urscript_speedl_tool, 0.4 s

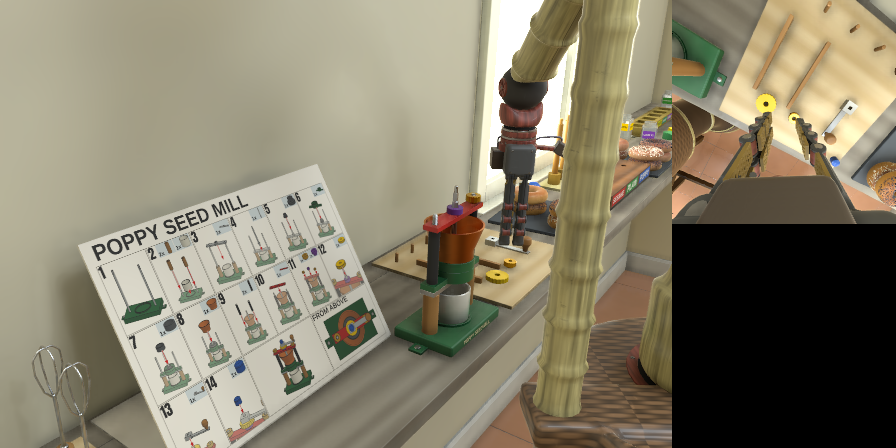R 335 468 1165, 0 100 -1, 9 1 100, 38. Base. Camera 564, 0 36 93, 100 1 0

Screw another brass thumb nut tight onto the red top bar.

speedl(in_tool([-0.026, 0.039, 0.071, 0.00, 0.00, -0.78]), a=5)
rq_move(182)
set_base([0.000, 0.000, 0.000])
